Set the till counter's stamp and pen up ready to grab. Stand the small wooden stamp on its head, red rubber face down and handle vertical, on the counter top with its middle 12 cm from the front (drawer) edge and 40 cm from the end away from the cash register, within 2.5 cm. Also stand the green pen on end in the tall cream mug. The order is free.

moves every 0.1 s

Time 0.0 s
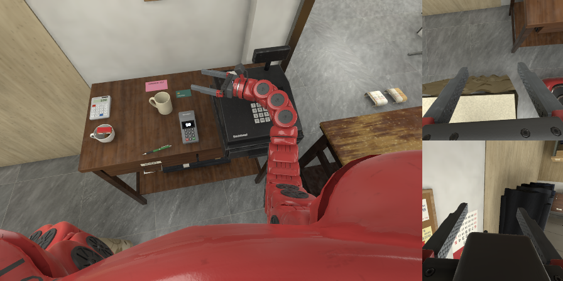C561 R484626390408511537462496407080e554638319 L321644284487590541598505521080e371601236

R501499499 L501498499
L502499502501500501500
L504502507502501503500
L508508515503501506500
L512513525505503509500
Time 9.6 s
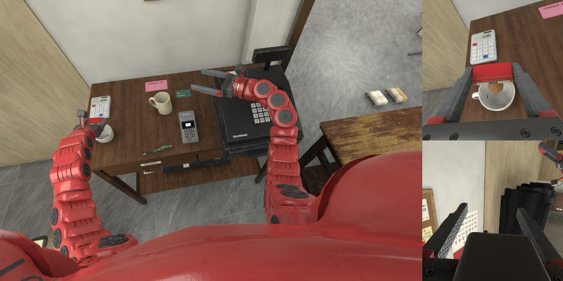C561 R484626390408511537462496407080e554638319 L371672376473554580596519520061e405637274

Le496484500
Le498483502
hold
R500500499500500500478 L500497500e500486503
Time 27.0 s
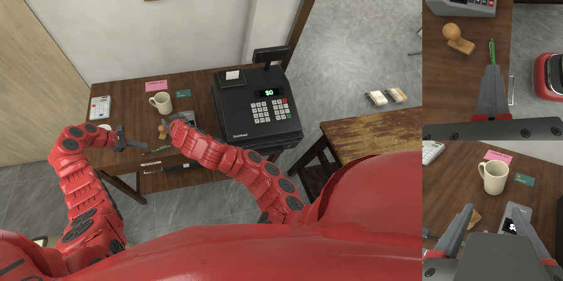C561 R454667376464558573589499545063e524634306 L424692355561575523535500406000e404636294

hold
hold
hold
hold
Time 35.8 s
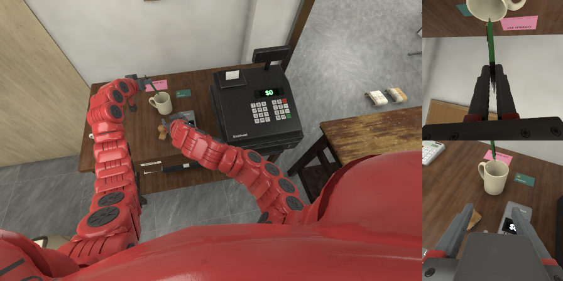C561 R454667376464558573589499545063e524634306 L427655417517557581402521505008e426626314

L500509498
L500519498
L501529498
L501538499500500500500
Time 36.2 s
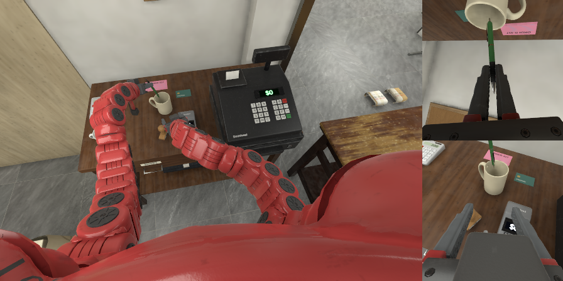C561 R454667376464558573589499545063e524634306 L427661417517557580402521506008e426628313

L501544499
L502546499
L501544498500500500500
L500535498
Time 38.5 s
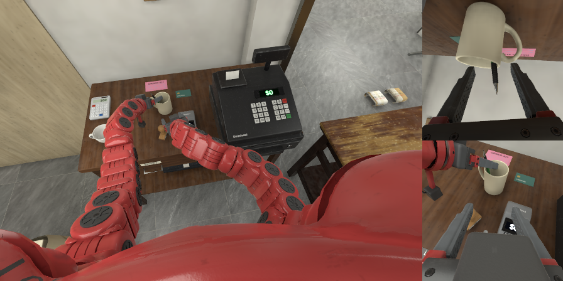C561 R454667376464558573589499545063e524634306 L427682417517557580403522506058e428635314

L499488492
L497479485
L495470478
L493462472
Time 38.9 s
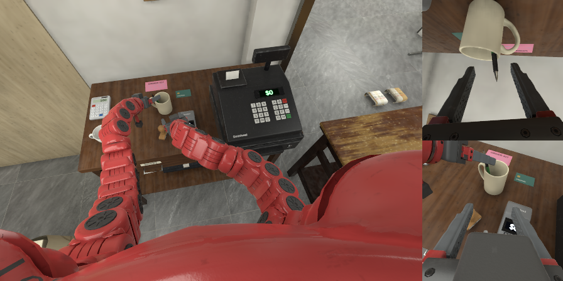C561 R454667376464558573589499545063e524634306 L426676412517557580402521505058e427636310

L494460467
L493461466
L494465466500500500500
L494468469
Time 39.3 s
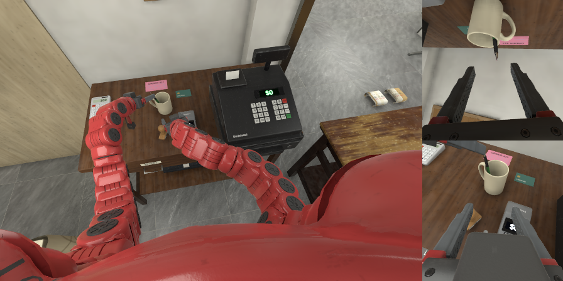C561 R454667376464558573589499545063e524634306 L424664403517557580402521505058e424637301

L495473473499500500500e486495481
L495479479
L497485485499500500500
hold
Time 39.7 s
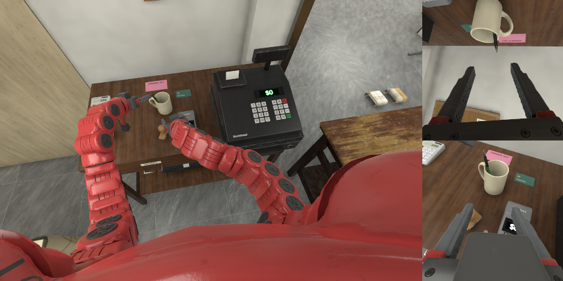C561 R454667376464558573589499545063e524634306 L423657396516558580402521504058e420636296

L499495495
hold
hold
hold
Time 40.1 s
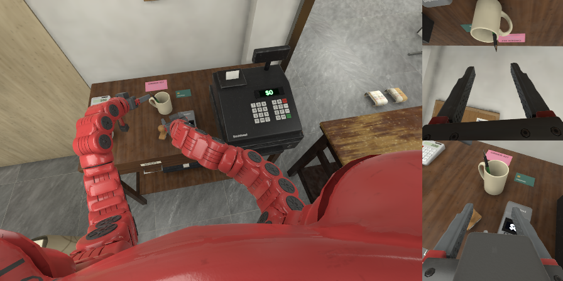C561 R454667376464558573589499545063e524634306 L422657395516558580402521504058e420636295

hold
hold
hold
hold
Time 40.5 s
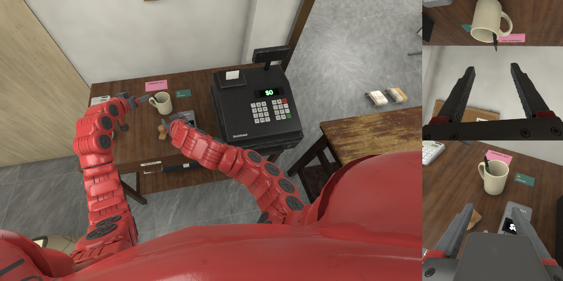C561 R454667376464558573589499545063e524634306 L422657395516558580402521504058e419636295

hold
hold
hold
hold
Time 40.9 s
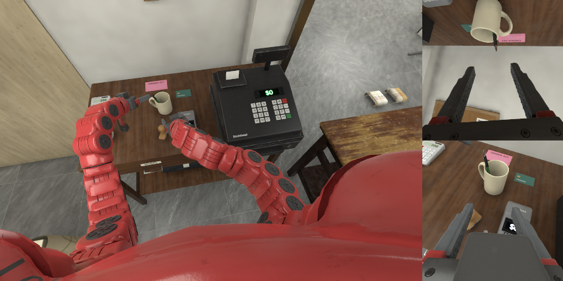C561 R454667376464558573589499545063e524634306 L422657395516558580402521504058e419636295

done
